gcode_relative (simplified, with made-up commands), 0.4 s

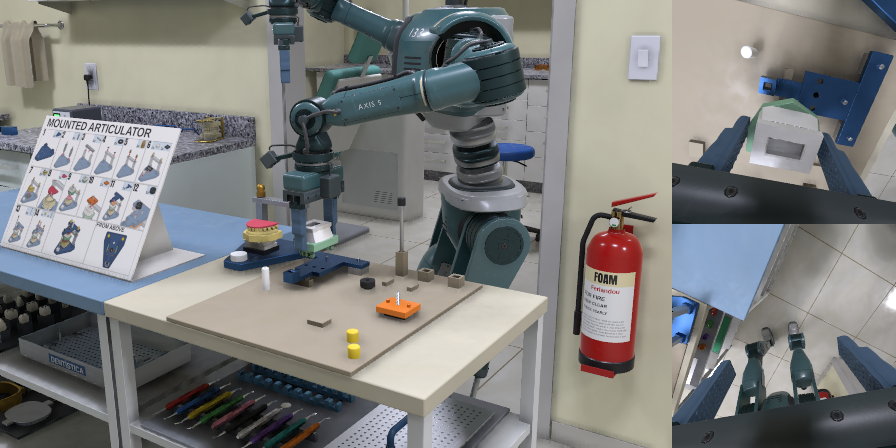R 398 -123 1191, 0 0 -100, 0 -100 0, 110. L 361 435 958, 0 0 -100, -66 -75 0, 71. Base. Camera 416 1707 1332, -7 -96 -26, -100 8 -2

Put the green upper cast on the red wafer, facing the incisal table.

T2 G91 G1 X17.5 Y-34.3 Z4.9 A-0.1 B0.1 C15.6 S61.3
